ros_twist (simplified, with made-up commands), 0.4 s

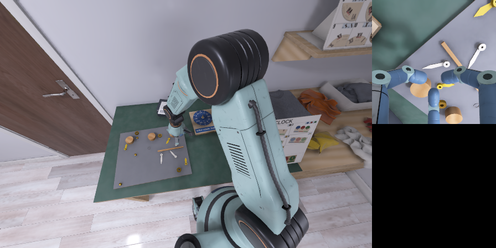R 399 205 70, 0 -1 -100, -40 91 -1, 25, tips 0 -20 132, 17 10 133, -18 10 133. Base. Head -7 56. Camera 40 201 733, 56 -7 -83, -13 -99 0

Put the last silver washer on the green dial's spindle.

twist: {linear: {x: -0.029, y: 0.234, z: -0.009}, angular: {x: 0.00, y: 0.01, z: 0.33}}
gripper: {position: 0.024}
thumb: {thumb_x: 0.000, thumb_y: 0.000, thumb_z: 0.000}
index: {index_x: 0.000, index_y: 0.000, index_z: 0.000}
middle: {middle_x: 0.000, middle_y: 0.000, middle_z: 0.000}
cmd_vel: {linear: {x: 0.000, y: 0.000}, angular: {z: 0.000}}
head: {pan: 0.00, tilt: 0.00}
